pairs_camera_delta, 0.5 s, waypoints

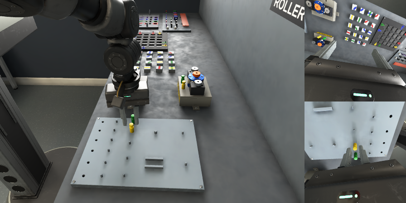R -64 56 580, 1 79 61, -99 8 -9, 24. L -12 -447 761, 2 79 62, -3 -62 79, 110. Base. Camera 449, -2 -79 -62

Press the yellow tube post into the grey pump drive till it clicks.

R: position x=+1 y=+16 z=+12 rotation rx=+0.0 ry=+0.1 rz=+0.0 | base forward=+0 left=+0 turn_left=+0.0
